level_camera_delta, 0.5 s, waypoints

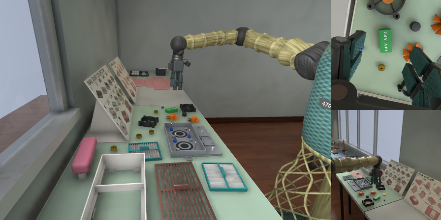R 73 264 1069, 0 100 -2, 17 -2 -99, 70. Base. Camera 426, 1 36 93, 100 -4 0

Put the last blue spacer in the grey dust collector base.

R495504530501515500500 B500500500
